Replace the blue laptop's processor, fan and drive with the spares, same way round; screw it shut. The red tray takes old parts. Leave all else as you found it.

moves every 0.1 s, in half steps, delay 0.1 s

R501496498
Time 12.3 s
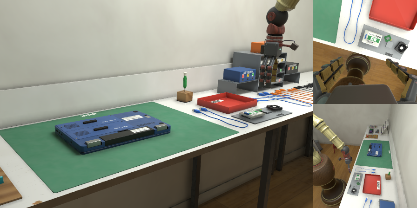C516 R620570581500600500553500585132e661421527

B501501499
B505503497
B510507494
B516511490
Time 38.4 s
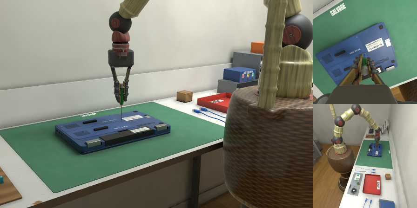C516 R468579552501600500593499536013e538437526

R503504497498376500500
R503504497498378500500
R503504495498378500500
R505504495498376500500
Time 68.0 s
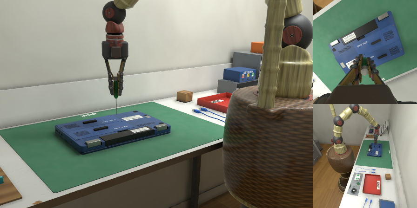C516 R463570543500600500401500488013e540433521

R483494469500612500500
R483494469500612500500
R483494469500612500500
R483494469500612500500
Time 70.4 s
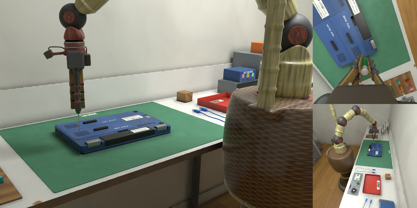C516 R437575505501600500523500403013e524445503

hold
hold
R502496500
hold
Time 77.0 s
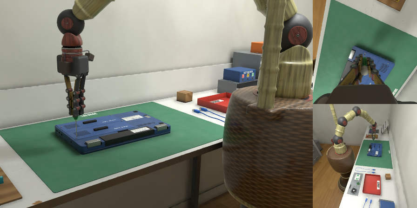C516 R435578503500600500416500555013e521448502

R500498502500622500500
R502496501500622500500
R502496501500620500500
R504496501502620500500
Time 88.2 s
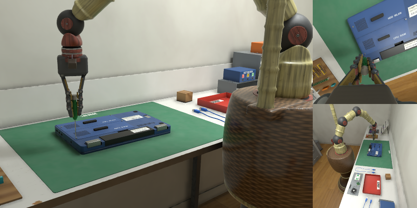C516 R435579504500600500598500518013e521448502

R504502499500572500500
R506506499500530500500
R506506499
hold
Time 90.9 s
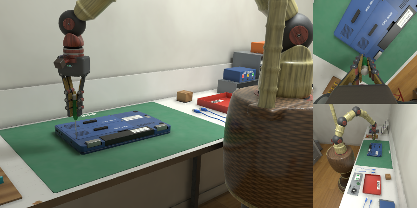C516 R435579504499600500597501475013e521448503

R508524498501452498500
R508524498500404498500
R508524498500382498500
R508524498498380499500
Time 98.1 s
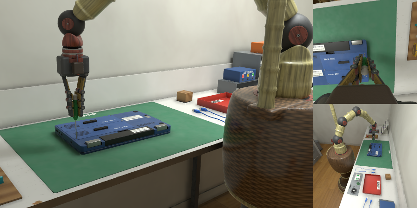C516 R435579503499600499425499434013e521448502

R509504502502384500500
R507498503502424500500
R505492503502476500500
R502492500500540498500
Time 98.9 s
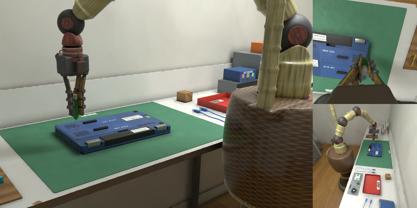C516 R435578503500600500425500434013e521448502

R502498500500622500500
R502496500500620500500
R502496500500620500500
R500496500502620500500
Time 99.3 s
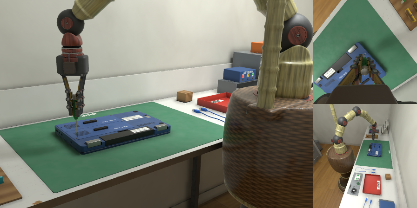C516 R435578504500600500401500514013e521448502

R502496500502620500500
R502496500502620500500
R502496500500622502500
R502496501500622502500
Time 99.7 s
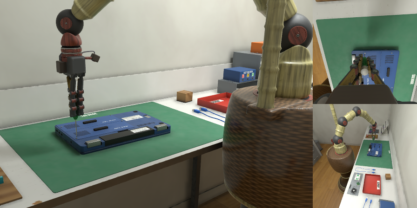C516 R435578504501600500447500585013e521448502

R504496501500622500500
R504496501500620500500
R502496501500620500500
R502496501500620500500
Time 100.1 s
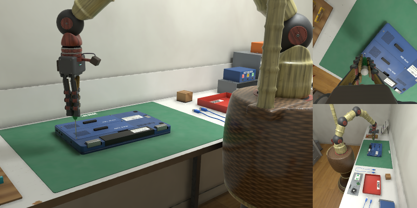C516 R435578504500600500530500595013e521448502

R504496501500622500500
R504496501502622500500
R504496501502620500500
R504496499502620501500
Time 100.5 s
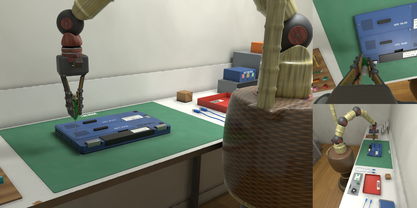C516 R435578504501600500592499538013e521448503

R504498499500612502500
R506502499500572500500
R506506501500530500500
hold
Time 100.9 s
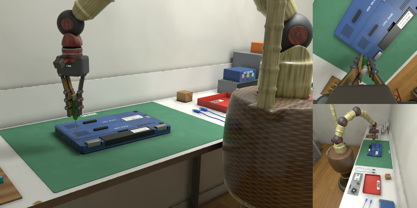C516 R435579504500600500597500475013e521448502

hold
hold
R504506499500450500500
R504506499500402500500
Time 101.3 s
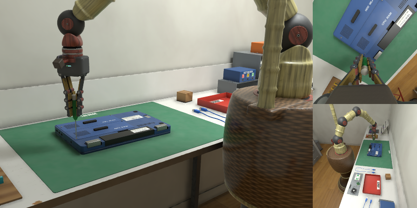C516 R435579504500600500597500476013e521448502

R504506499500380500500
R504506499500378500500
R504506499498376500500
R503506497498376500500
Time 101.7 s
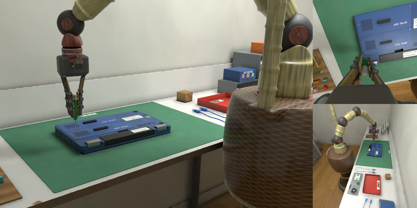C516 R435579504500600501583500556013e521449502

R503506497498376500500
R505506497500376500500
R505506497500376498500
R505506497498376499500
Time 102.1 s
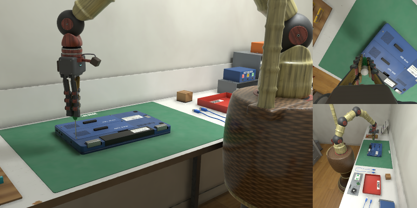C516 R434579504499600501510499599013e521449502

R507506496498376499500
R507506496498378499500
R509506496500378498500
R510506498500376498500
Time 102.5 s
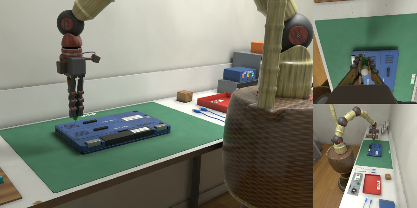C516 R434579504499600500431499572013e521448502

R510506498498376499500
R508506500498376499500
R508506500500376498500
R508506498500376498500
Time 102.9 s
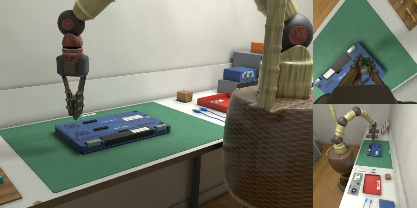C516 R435579504499600500400499504013e521448502

R508506500501376498500
R508506500500376500500
R509506502500378500500
R509504502500386500500
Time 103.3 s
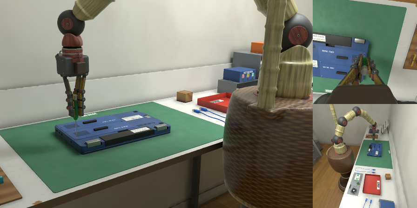C516 R435579503499600499440499420013e521448502

R506498501501424498500
R504492501501476498500
R502492500502540500500
R502492500500590500500
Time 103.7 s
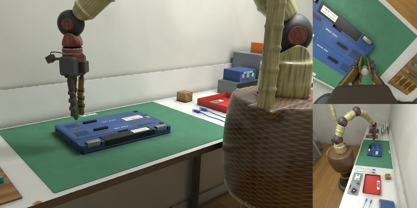C516 R435579504500600500475500403013e521448502

R504494499500614500500
R504494499500620500500
R501496498502622500500
R501496498502622500500
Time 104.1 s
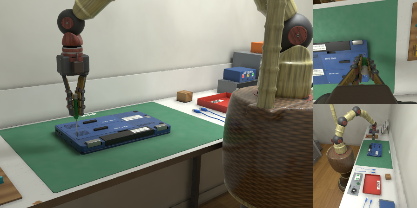C516 R435578504500600499413500451013e521448502

R502496500502620500500
R502496500500620502500
R502496500500620502500
R502496501500620500500
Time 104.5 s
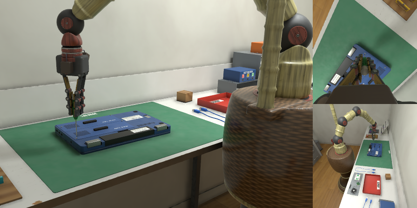C516 R435578503500600500406500535013e521448502

R502496501500620500500
R500498502500622500500
R502496500500622500500
R502496500500620500500
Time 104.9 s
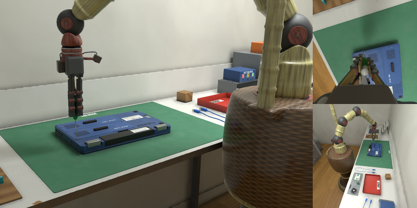C516 R434578504500600500467500594013e521448502

R504496501500620500500
R504496501502622500500
R504496501502622500500
R502496501500620500500
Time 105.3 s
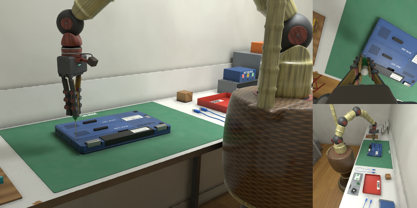C516 R435578504500600500550500586013e521448502

R504496501500620502500
R504496501500620502500
R504496499500620500500
R504496499500614500500
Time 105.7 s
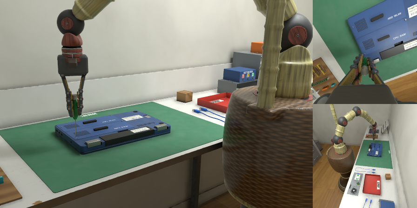C516 R435578504500600500598500518013e521448502

R504502499500574500500
R506506499
R506506501500504500500
hold
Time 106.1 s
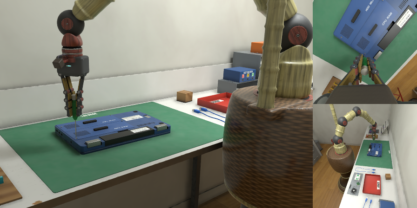C516 R435579504500600500597500475013e521448503

hold
R504506499502452500500
R504506499500404500500
R504506499500380500500
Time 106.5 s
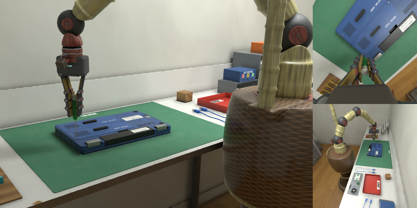C516 R435579504500600500600500495013e521448503

R504506499500376500500
R504506499500376500500
R504506499498376500500
R505506497498376500500
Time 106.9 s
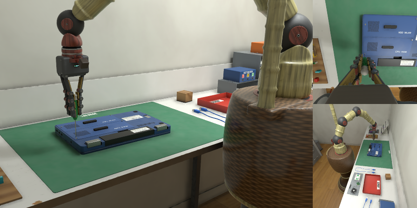C516 R435579504500600501568500573013e521449502

R505506497500376500500
R505506497500378498500
R505506497498378499500
R507506496498376499500
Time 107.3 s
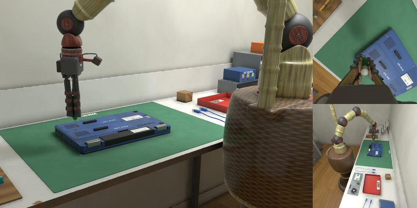C516 R434579504500600501489499599013e521449502

R509506496498376499500
R509506496500376498500
R510506498500376498500
R508506498500376498500
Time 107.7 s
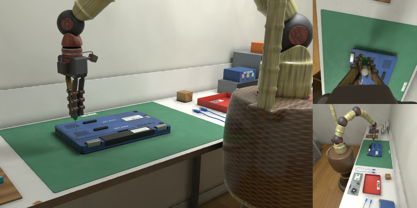C516 R434579503499600500417499555013e521448502

R508506500500376498500
R508506500500376498500
R508506500500378498500
R508506500500378498500
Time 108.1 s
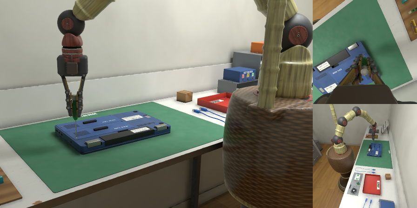C516 R435579503499600500402499483013e521448502

R509506502502376500500
R509506502502376500500
R509504502502384500500
R505498503501424498500
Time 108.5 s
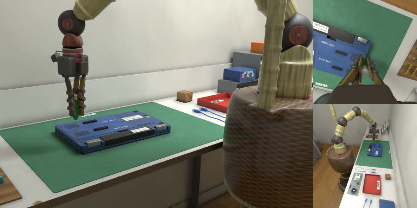C516 R435579503499600499458499409013e521448502

R505492503501476498500
R502492501500536500500
R503492497500582502500
R503494497500606500500
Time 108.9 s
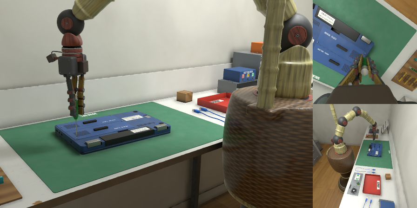C516 R435578504500600500461500408013e521448502

R503494497502612500500
R502496500502612500500
R502498500500610500500
R502496500500610500500
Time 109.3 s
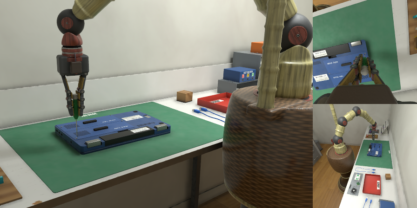C516 R435578503500600500407500464013e521448502

R502496500500612500500
R502496500502612500500
R502496500502612500500
R500496500500612502500
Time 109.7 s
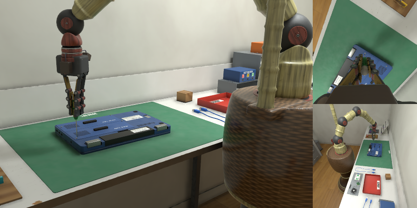C516 R435578504501600500409500541013e521448502

R500496500500612502500
R504496501500610500500
R504496501500610500500
R502496501500612500500
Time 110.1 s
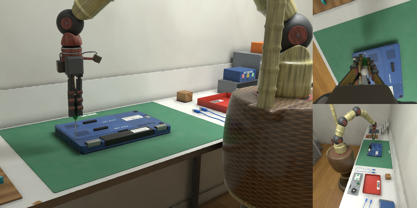C516 R435578504500600500466500594013e521448502

R502498501500604500500
R504502501500566500500
R506506499500526500500
R506506499
